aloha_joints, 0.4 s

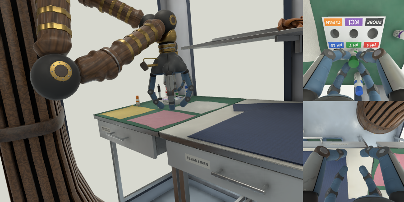R joints -57 -24 40 135 17 -115 -40, 379 -220 929, 0 0 -100, 41 91 0, 55, tips 0 -37 179, 37 0 179, 0 37 179, -37 0 179. L joints -26 58 95 80 -59 -81 -82, 686 432 885, -1 0 -100, -91 41 1, 28, tips 0 24 178, 24 0 178, 0 -24 178, -24 0 178. Torso joints 518. Base. Camera 70 -956 1083, 30 94 -17, 94 -32 -11
[-0.460, 1.016, 1.654, 1.398, -1.034, -1.409, -1.431, 0.14, 0.000, 0.024, 0.178, 0.024, 0.000, 0.178, 0.000, -0.024, 0.178, -0.024, 0.000, 0.178, -0.987, -0.411, 0.701, 2.349, 0.289, -2.011, -0.699, 0.28, 0.000, -0.037, 0.179, 0.037, 0.000, 0.179, 0.000, 0.037, 0.179, -0.037, 0.000, 0.179, 0.518, 0.000, 0.000, 0.000]

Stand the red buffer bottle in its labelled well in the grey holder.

[-0.460, 1.016, 1.654, 1.398, -1.034, -1.409, -1.431, 0.23, 0.000, 0.033, 0.179, 0.033, 0.000, 0.179, 0.000, -0.033, 0.179, -0.033, 0.000, 0.179, -0.987, -0.411, 0.701, 2.349, 0.289, -2.011, -0.699, 0.28, 0.000, -0.037, 0.178, 0.037, 0.000, 0.179, 0.000, 0.037, 0.179, -0.037, 0.000, 0.179, 0.518, 0.000, 0.000, 0.000]
